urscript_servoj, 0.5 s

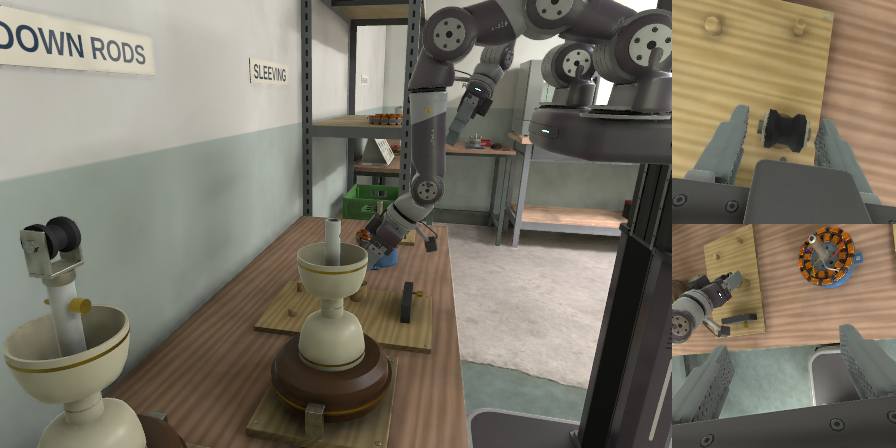R joints -3 -8 38 140 -50 -26 -123, 326 -99 341, 42 36 -84, 5 -93 -37, 94. L joints -1 65 29 90 2 -39 0, 510 184 78, 58 1 -81, 1 -100 0, 62. Torso joints 858. Base. Camera 380 1027 431, 20 -93 -29, -98 -22 1
servoj([-0.0593, -0.1326, 0.6578, 2.4352, -0.8707, -0.4508, -2.1466]) # right
rq_move(0) # right
servoj([-0.0203, 1.1361, 0.4976, 1.5701, 0.0276, -0.6866, 0.0011]) # left
rq_move(88) # left
set_torso([0.858])
set_base([0.000, 0.000, 0.0000])

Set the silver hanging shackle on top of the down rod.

servoj([-0.0594, -0.1318, 0.6576, 2.4347, -0.8712, -0.4508, -2.1463]) # right
servoj([-0.0187, 1.1454, 0.4937, 1.5590, 0.0261, -0.6802, 0.0010]) # left
rq_move(196) # left
